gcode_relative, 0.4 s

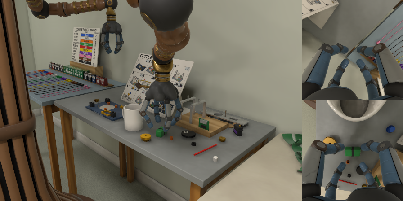R 391 -365 55, 0 0 -100, 89 -46 0, 72, tips 0 -46 179, 45 0 179, 0 46 179, -46 0 179. L 637 306 267, 0 0 -100, -100 6 0, 42, tips 0 31 179, 31 0 179, 0 -31 179, -31 0 179. Base. Camera -281 -1000 452, 66 68 -31, 72 -69 1

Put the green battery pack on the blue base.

T1 G91 G1 X-1.5 Y3.4 Z-17.8 A-0.3 B0.5 C-0.3 S61.0
T1 M100 (thumb) 0.0 6.7 0.3
T1 M100 (index) -6.3 0.0 0.2
T1 M100 (middle) 0.0 -4.3 0.2
T1 M100 (ring) 6.1 0.0 0.2
T2 G91 G1 X-0.3 Y0.2 Z0.1 A0.0 B0.0 C0.0 S42.1
